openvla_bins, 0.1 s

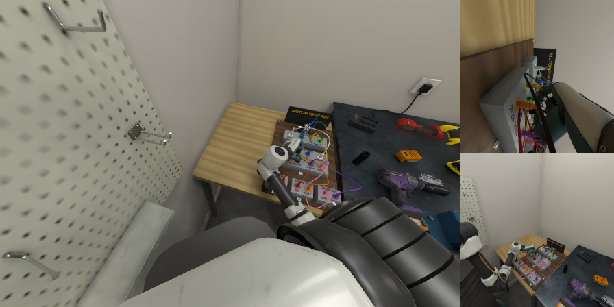R 332 3 728, 81 38 45, 15 -87 47, 0, tips 15 36 107, 23 56 109, 7 45 62, -11 43 56, -22 42 51. Base. Head -22 53. Camera 666, 0 -59 -81

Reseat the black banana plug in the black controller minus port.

129 130 126 128 130 131 0 128 129 128 129 127 128 128 128 128 128 128 128 128 128 128 128 128 128 128 128
